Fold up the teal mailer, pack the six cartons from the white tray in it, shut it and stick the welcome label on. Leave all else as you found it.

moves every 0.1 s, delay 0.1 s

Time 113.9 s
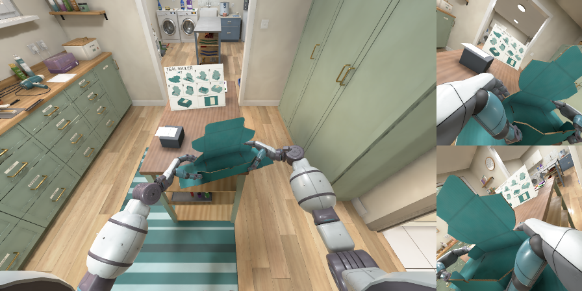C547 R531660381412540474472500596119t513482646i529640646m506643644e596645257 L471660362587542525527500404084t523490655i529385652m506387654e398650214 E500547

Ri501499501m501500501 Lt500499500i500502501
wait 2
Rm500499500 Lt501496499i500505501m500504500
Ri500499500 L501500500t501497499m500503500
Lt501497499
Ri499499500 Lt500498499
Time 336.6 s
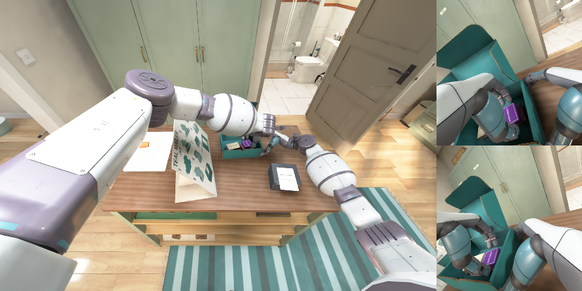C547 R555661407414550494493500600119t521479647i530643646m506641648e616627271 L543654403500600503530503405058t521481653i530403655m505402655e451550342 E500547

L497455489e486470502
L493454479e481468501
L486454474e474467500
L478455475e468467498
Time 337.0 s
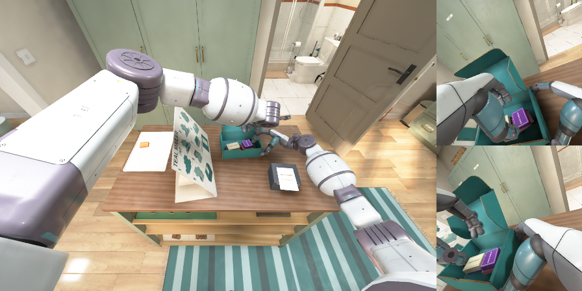C547 R555662407414550494493500600119t521479647i530643646m506641648e616627271 L542639398500600503530503405058t521481653i530403655m505402655e446540343 E500547

L469459480e463470496
L464461487e459471494
L459462492e457472491
L457464495e455474489
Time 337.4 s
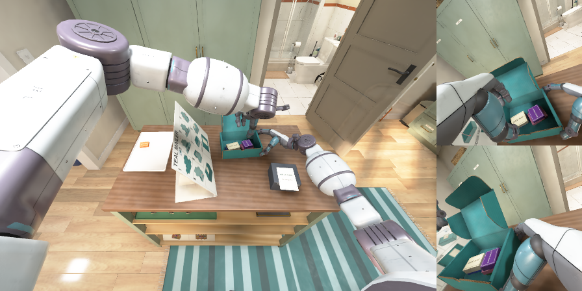C547 R555661407414550494493500600119t521479647i530643646m506641648e616627272 L528619390500600504530504405058t521481653i530403655m505402655e426524341 E500547

L455464498e454475487
L454467499498501500500i500501500m501501500e453478484
L453468500e452480482
L452468501499501500500t501499501m500502500e453481479
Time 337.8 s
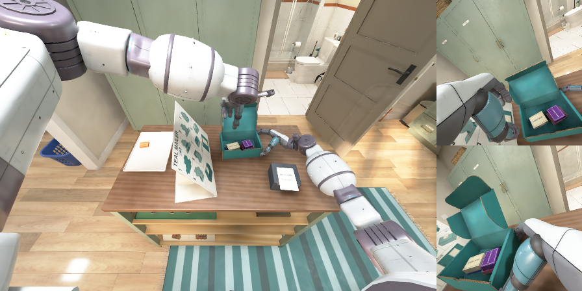C547 R555661407414550494493500600119t521479647i530643646m506641648e616627272 L509605389500600503529503404058t521481653i530403655m506402655e406515334 E500547

L451472500499502500500e453485477
L451473500i500501500e453487475
L450475501500502501500t500499500e454489473
L448478501m500501500e455493471
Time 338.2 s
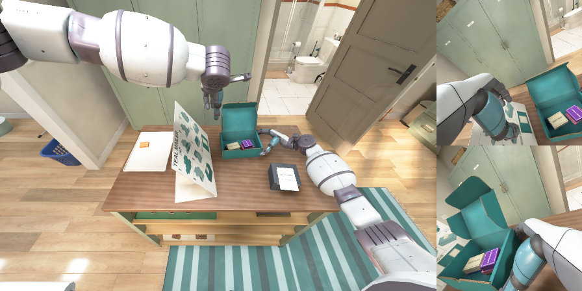C547 R555661407414550494493500600119t521479647i530642646m506641648e616627271 L492594389500600503527503404056t521480654i530404655m506404655e391510327 E500547

L447479501499502500500e455495468
L446482501t500499500i500501500e456498467
L445488501499502500500e458502467
Rt500508503 L445491502500502500500m500501500e460504466
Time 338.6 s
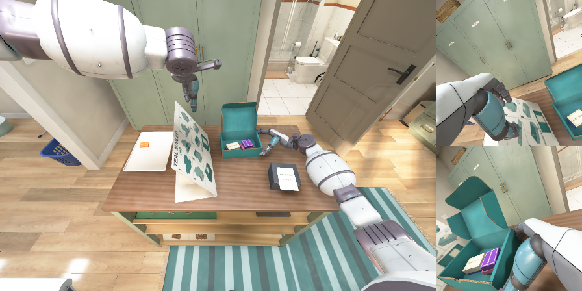C547 R555662407414550494493500600119t521479647i530643646m506641648e616627272 L467585390500600502524502403054t521479654i530405655m506405655e368508311 E500547

L445493504500502500500t500499500i500501500e462507465
L444498504500502500500e465510466
L444503506500502500500e468512467
L444508507t500499500i500501500m500501500e471514469
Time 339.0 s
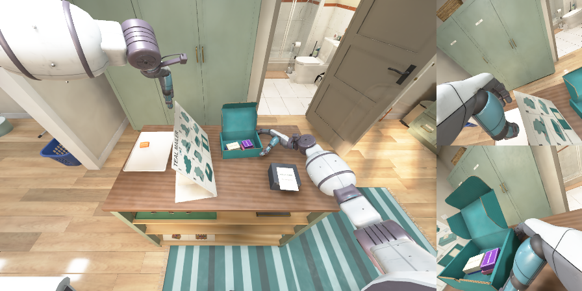C547 R555661407414550494493500600119t521478647i530642646m506641648e616627272 L444583392500600502521502402052t522479654i530406655m506405655e353512296 E500547

L445510508500501500500e475515471
L447516508500502501500e478516473
L449521509e481517476
L451525510500502500500e484515479
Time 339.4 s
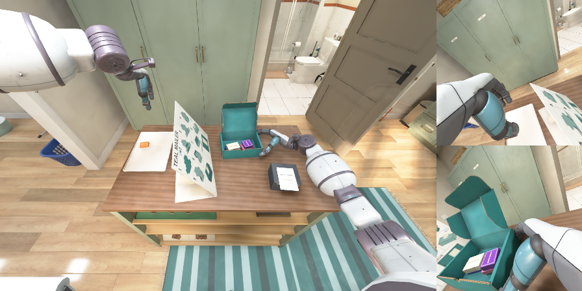C547 R555661407414550494493500600119t521478647i530642646m506641648e616626272 L421588396500600502518502402051t522478654i530407655m506406655e343519285 E500547

L454532511500502500500
L459535512
L465540513501501500500
L470545513501501500500e498515500
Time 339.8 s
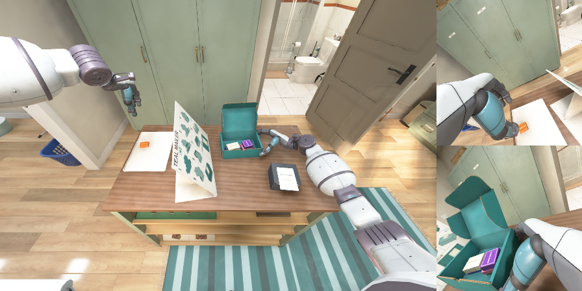C547 R555661407414550494493500600119t521479647i530642646m506641648e616627272 L403601401500600502516502401051t522478654i530407655m506406655e340526281 E500547

L475549513501501500500e501515505
L481550513501501500500e504515510
L486553512e506517513
L489554511e508518515
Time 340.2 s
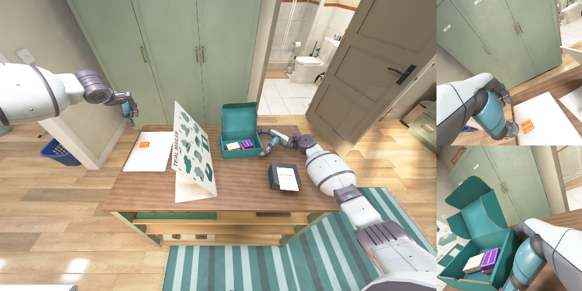C547 R555661407414550494493500600119t521479647i530642646m506641648e616627272 L393621406500600502514502401051t522478654i530407655m506406655e341532284 E500547

L493555509e509520516
L496554507e510521516
L498551504e509521515
L500541503501501500500
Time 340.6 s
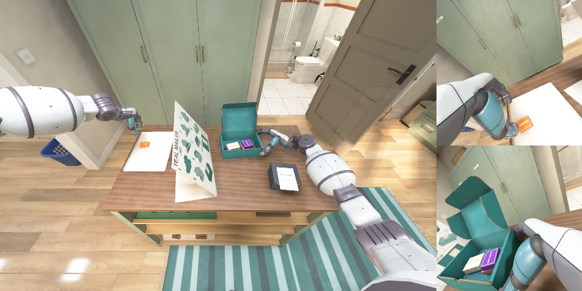C547 R555662407414550494493500600119t521479647i530642646m506641648e616627272 L390644410500600502514502401051t522478654i530407655m506406655e345540291 E500547

L501525501
L501508500
hold
hold
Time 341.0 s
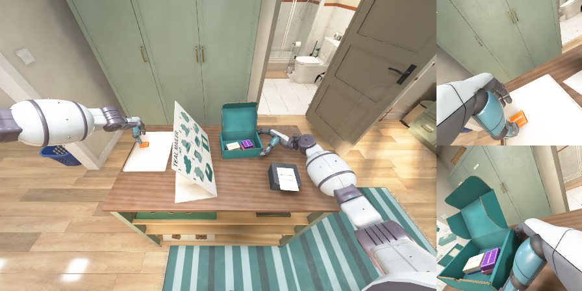C547 R555661407414550494493500600119t521478647i530642646m506641648e616626271 L390653410500600502513502401051t522478654i530407655m506406655e346543292 E500547

hold
hold
L500513501t500498500i500501500m500501500
L500525501
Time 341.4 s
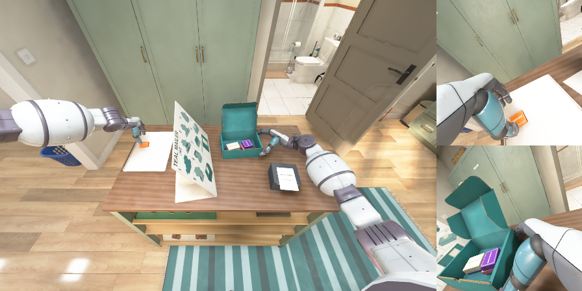C547 R555661407414550494493500600119t521478647i530642646m506641648e616626271 L390653410501600503514503401051t522478654i530407655m506406655e346544293 E500547

L500529500
L500522501
L500517501e505506506
L500514499500500501500
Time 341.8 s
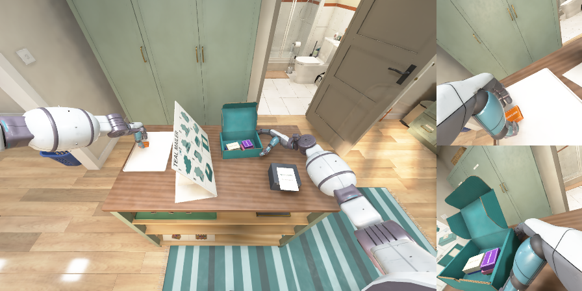C547 R555661407414550494493500600119t521478647i530642646m506641648e616627271 L391664410501600502514502401048t522476654i530407655m506407655e349549295 E500547

L500507500
hold
hold
hold
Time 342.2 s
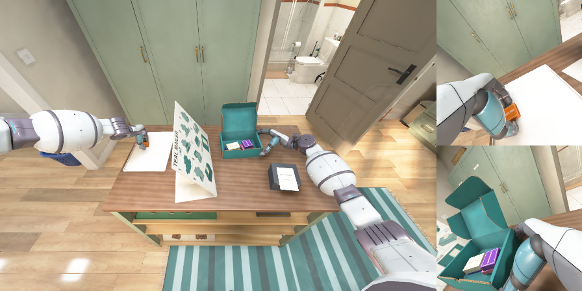C547 R555661407414550494493500600119t521479647i530642646m506641648e616627272 L390666410500600502514502401048t521476654i530407655m506407655e349549296 E500547

Lt500496500i500504500m500504500
Lt500493500i500508500m500507500
Lt500489500i500511500m500510500
Lt500489500i500506500m500507500
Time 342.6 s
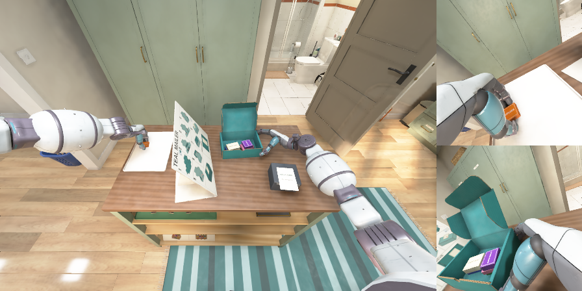C547 R555661407414550494493500600119t521479647i530642646m506641648e616627272 L390666410500600502514502401040t521473654i530413655m506412655e349549297 E500547

Lt500494500i500506500m500506500
Lt500497499i500503499m500501499
Lt501493498i500506499m500502499
Lt501488497i500508498m500503499
Lt501486497i500508498m500504499
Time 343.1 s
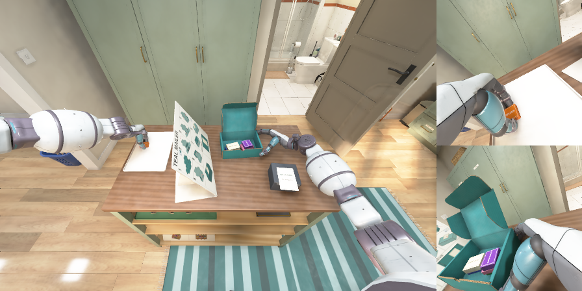C547 R555661407414550494493500600119t521479647i530642646m506641648e616627271 L391666410500600502514502401032t521470654i530418655m506417655e349549296 E500547

Lt501485497i500509498m500505499
Rt502508503 Lt501486497
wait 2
L499496500
L499489500
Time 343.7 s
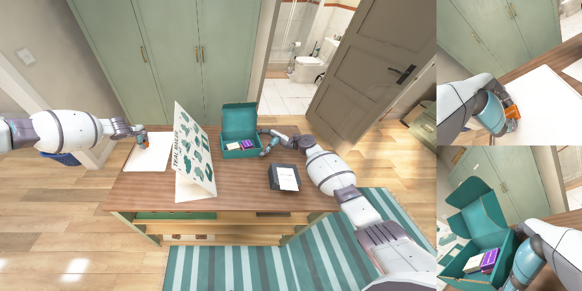C547 R555661407414550494493500600119t522478647i530642646m506641648e616627271 L390666410500600502514502401031t521469653i530418655m505417655e349549296 E500547

L500478500
L501468499
L501457498e491479489
Rt500509502 L501449497e491475487
